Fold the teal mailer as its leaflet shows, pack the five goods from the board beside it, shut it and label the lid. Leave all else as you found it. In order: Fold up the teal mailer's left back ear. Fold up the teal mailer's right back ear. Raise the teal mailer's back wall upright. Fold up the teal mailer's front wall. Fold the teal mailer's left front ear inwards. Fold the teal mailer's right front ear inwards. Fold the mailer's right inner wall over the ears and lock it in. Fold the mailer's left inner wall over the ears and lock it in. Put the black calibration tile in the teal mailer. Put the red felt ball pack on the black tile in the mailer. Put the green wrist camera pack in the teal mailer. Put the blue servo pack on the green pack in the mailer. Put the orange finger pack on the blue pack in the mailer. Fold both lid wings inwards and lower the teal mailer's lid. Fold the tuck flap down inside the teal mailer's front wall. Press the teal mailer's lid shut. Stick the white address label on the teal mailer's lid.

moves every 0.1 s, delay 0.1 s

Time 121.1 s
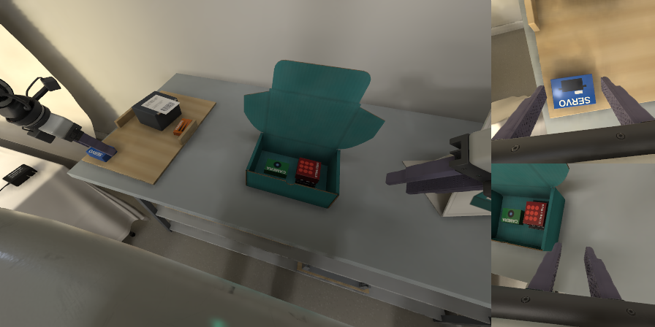C552 R580579298481590539592531474039e634524209 L383610350513594531593500462092e365537254 E517552

L500507500
L500502500
hold
L500500500500500500470
hold
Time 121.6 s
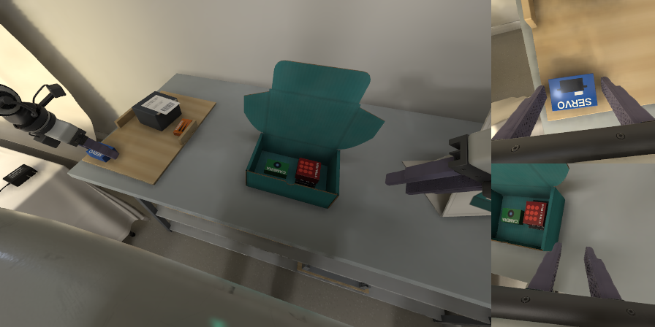C552 R580579298481590538592531474039e634524209 L383613350513594532593500462092e365537255 E517552

hold
hold
hold
hold
hold
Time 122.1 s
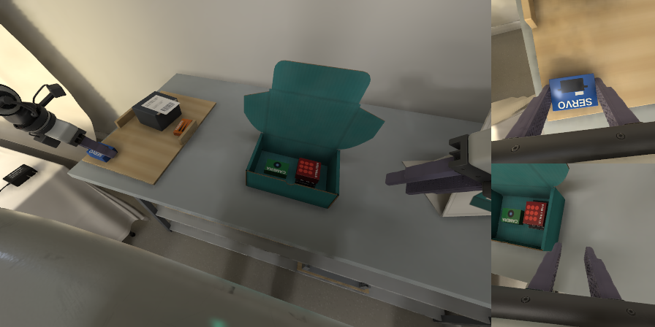C552 R580579298481590539592531474039e634524209 L383613350513594532593500462069e365537255 E517552

hold
L500493500500500500490
L501484500
L503473500
L507466499
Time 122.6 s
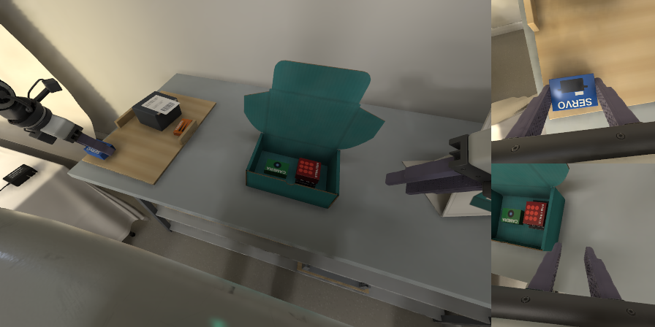C552 R580579298481590538592531474039e634524208 L383608350513594532593500462069e365537254 E517552

L518469498
L530477497
L542486496500499500500
L551493494e502496511
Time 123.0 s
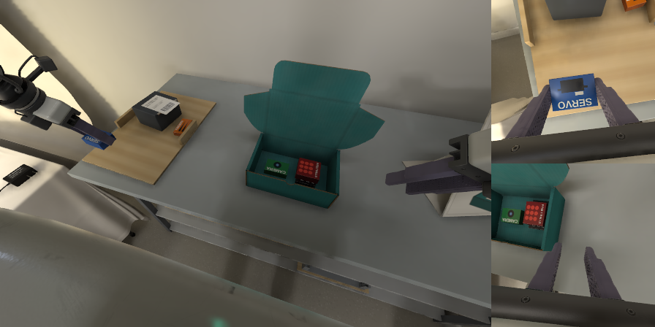C552 R580579298481590538592531474039e634524208 L393596349512594532593501463069e365536254 E517552

L555496494e503495515
L555496495500499499500e505492520
L554496495
L554496494
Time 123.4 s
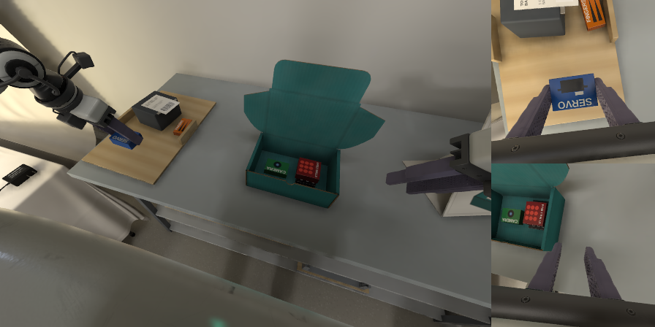C552 R580579298481590539592530474039e634524209 L417594347512594532594501465069e367533261 E517552

L554496494
L554495494499499499500
L554496494
L554496494500499500500e525478539
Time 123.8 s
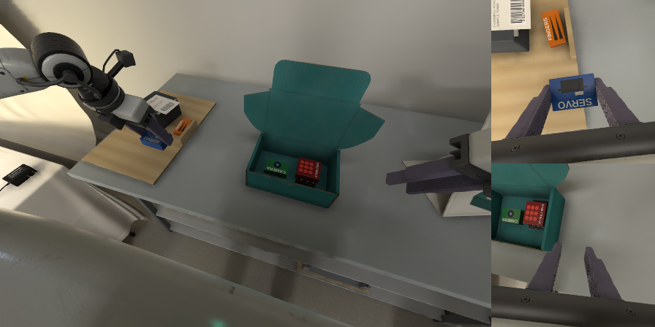C552 R580579298481590538592530474039e634524209 L440592344512594532594500466069e372527275 E517552

L554496495
L554495495
L554497494500499499500
L554498494
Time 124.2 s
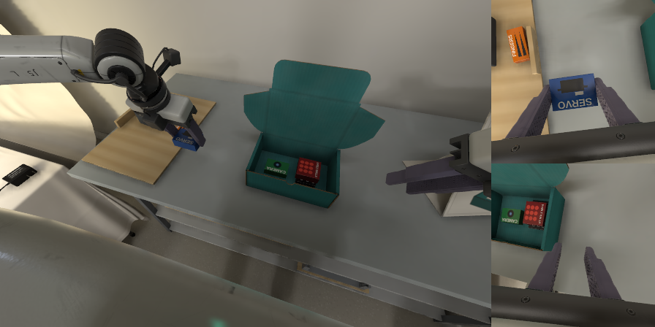C552 R580579298481590538592530474039e634524209 L464590341511594532594501467069e385518292 E517552

L554498494e545485531
L554499494500500499500e549486528
L554499494e550489524
L554500494500500499500
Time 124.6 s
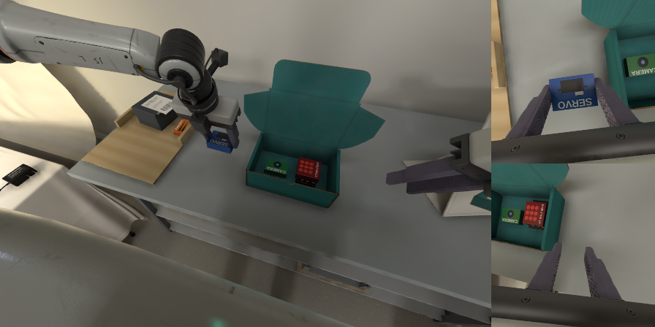C552 R580579298481590539592530474039e634524209 L488590339510594532595500468069e405512306 E517552

L554501494
L554502494
L552503494
L548503494500499500500
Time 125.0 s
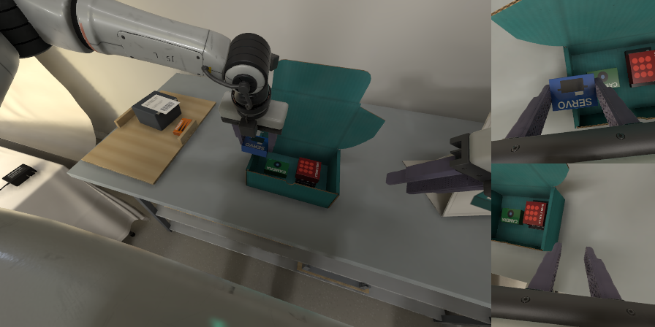C552 R580579298481590538592530474039e634524209 L511591336511594532595500468069e428510314 E517552

L535502496e536498501
L522501498501500499500e520499500
L510500500e507500500
hold
